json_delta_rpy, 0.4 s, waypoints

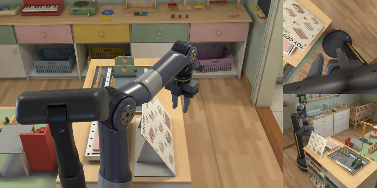R 153 -366 452, 0 0 -100, -95 -31 0, 34. Base. Camera -535 312 1196, 66 -48 -58, -60 -80 -2

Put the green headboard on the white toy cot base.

{"arm": {"position": {"x": 0.3, "y": -0.2, "z": 0.0}, "rotation": {"roll": 0.1, "pitch": -0.1, "yaw": 0.0}}, "base": {"forward": -72.6, "left": -84.7, "turn_left": 9.0}}
